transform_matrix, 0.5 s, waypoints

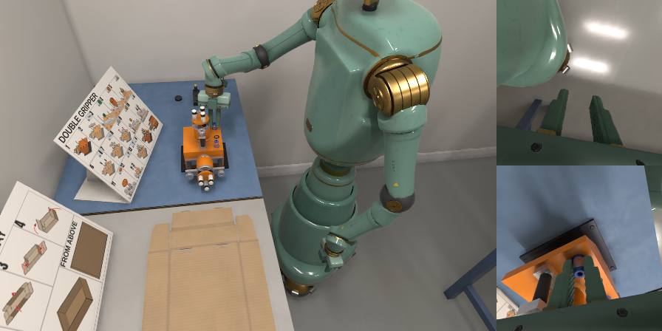R 469 -129 910, 6 20 -98, -97 26 0, 14. L 74 282 483, 0 0 -100, 2 100 0, 30. Base. Camera 512 805 1638, -13 -69 -71, -99 16 3
right matrix: -0.254 -0.966 0.056 0.469 -0.945 0.260 0.200 -0.129 -0.207 -0.002 -0.978 0.910; gripper: 0.014
left matrix: -1.000 0.016 -0.003 0.074 0.016 1.000 0.001 0.282 0.003 0.001 -1.000 0.483; gripper: 0.030
base: 0.000 0.000 0.000

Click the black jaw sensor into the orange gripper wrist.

right matrix: -0.257 -0.965 0.055 0.469 -0.943 0.263 0.202 -0.129 -0.210 0.000 -0.978 0.914; gripper: 0.029
left matrix: -1.000 0.016 -0.002 0.073 0.016 1.000 0.001 0.282 0.002 0.001 -1.000 0.482
base: 0.000 0.000 -0.001
